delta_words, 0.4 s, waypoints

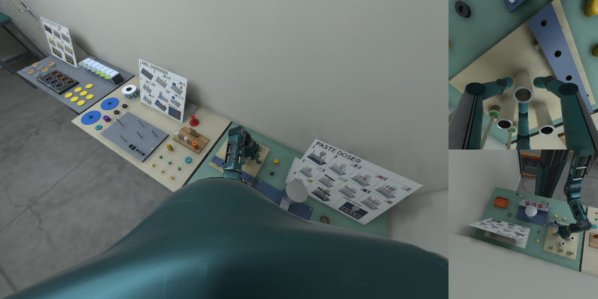R 130 783 382, 0 100 0, -100 0 8, 43, tips 0 -30 153, 26 15 153, -26 15 152. Base. Camera 842, 0 87 49, 100 0 0

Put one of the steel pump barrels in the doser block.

R right 0 close 11t500506500i495497500m504498500 B500500500
